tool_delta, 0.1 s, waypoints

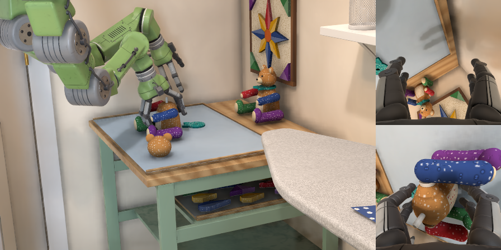R -89 514 1880, 33 93 18, -86 37 -35, 89, tips 19 -53 147, 18 52 147, -18 53 147, -18 -53 147. L -59 440 2132, 39 85 36, 2 -40 92, 126, tips 18 74 147, 18 -74 147, -18 -74 147, -18 74 147. Base. Camera 577, -1 28 96, 100 4 0

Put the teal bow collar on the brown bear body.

R500499499500499499499t500501500i500500500m500499500r500501500 L500500500t500497500i500503500m500503500r500497500 B500500500
